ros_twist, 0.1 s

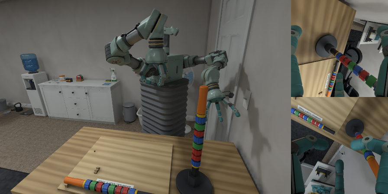R 407 -482 497, 1 0 -100, 80 60 0, 46, tips 0 -31 133, 26 15 133, -27 16 133. L 583 -202 296, 52 -36 -78, 84 2 55, 142, tips 0 82 147, 71 -41 147, -71 -41 147. Base. Camera 841 -910 671, -72 60 -35, 65 76 -4

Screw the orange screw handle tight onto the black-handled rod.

finished: true
